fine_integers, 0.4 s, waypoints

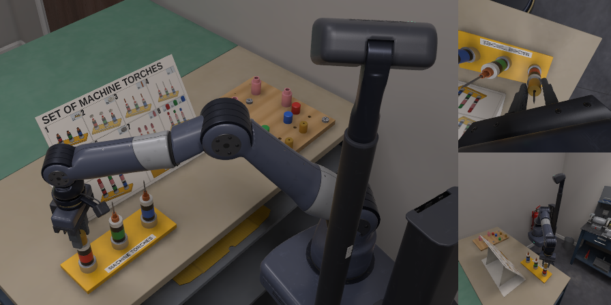R 367 521 129, 1 0 -100, -71 70 0, 30. Base. Camera -514 693 1147, 62 -40 -67, -54 -84 0
36697,52125,12880,-12117,28909,0,3034,0,0,0

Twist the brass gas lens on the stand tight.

36682,52154,12794,1330,31360,46,1734,3,-11,0
